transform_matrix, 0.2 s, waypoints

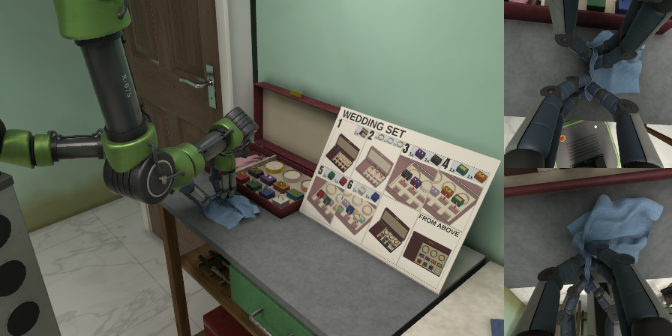R 469 -149 838, -8 3 -100, -36 -93 0, 0, tips 0 -6 146, 12 3 148, -12 3 148. L 421 -123 844, 55 -21 -81, -37 -93 0, 0, tips 0 7 146, 12 -5 148, -12 -3 148. Camera -424 -798 1514, 75 46 -47, 51 -86 -4
right matrix: 0.929 -0.360 -0.080 0.469 -0.359 -0.933 0.031 -0.149 -0.086 0.000 -0.996 0.838; gripper: 0.000; thumb: 0.000 -0.006 0.146; index: 0.012 0.003 0.148; middle: -0.012 0.003 0.148
left matrix: 0.752 -0.367 0.547 0.421 -0.299 -0.930 -0.213 -0.123 0.587 -0.003 -0.809 0.844; gripper: 0.000; thumb: 0.000 0.007 0.146; index: 0.012 -0.005 0.148; middle: -0.012 -0.003 0.148

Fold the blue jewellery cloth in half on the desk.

right matrix: 0.930 -0.360 -0.070 0.475 -0.359 -0.933 0.025 -0.151 -0.075 0.002 -0.997 0.840; thumb: 0.000 0.011 0.138; index: 0.012 -0.011 0.141; middle: -0.012 -0.012 0.140
left matrix: 0.753 -0.367 0.547 0.420 -0.299 -0.930 -0.213 -0.122 0.587 -0.003 -0.810 0.844; thumb: 0.000 -0.011 0.137; index: 0.012 0.010 0.141; middle: -0.012 0.012 0.140
